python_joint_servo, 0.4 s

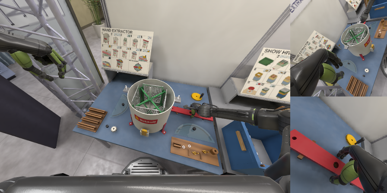R joints 70 57 -116 91 22 -43 98, 489 -370 725, -1 -3 -100, 95 -31 1, 66, tips 15 6 125, 23 87 125, 6 87 125, -10 40 66, -21 40 59. L joints 111 80 -71 113 117 -87 -8, 358 298 1194, 0 0 -100, -64 77 0, 15, tips 15 -32 124, 23 -62 125, 6 -62 125, -10 -40 66, -22 -39 60. Torso joints 431. Base. Camera 99 0 1396, 64 0 -77, 0 -100 0
right.servo_j([1.223, 1.000, -2.019, 1.592, 0.383, -0.746, 1.706])
right.gripper.move(0.066)
right.move_thumb(0.015, 0.006, 0.125)
right.move_index(0.023, 0.087, 0.125)
right.move_middle(0.006, 0.087, 0.125)
right.move_ring(-0.010, 0.040, 0.066)
right.move_little(-0.021, 0.040, 0.059)
left.servo_j([1.932, 1.395, -1.245, 1.975, 2.046, -1.524, -0.142])
left.gripper.move(0.015)
left.move_thumb(0.015, -0.032, 0.124)
left.move_index(0.023, -0.062, 0.125)
left.move_middle(0.006, -0.062, 0.125)
left.move_ring(-0.010, -0.040, 0.066)
left.move_little(-0.022, -0.039, 0.060)
torso.move(0.431)
base.move(0.000, 0.000, 0.000)

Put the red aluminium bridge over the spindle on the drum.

right.servo_j([1.223, 1.008, -2.018, 1.589, 0.390, -0.719, 1.699])
right.gripper.move(0.064)
right.move_thumb(0.015, 0.008, 0.125)
right.move_index(0.023, 0.084, 0.126)
right.move_middle(0.006, 0.085, 0.125)
right.move_little(-0.021, 0.040, 0.060)
left.move_middle(0.006, -0.063, 0.125)
left.move_little(-0.021, -0.038, 0.059)
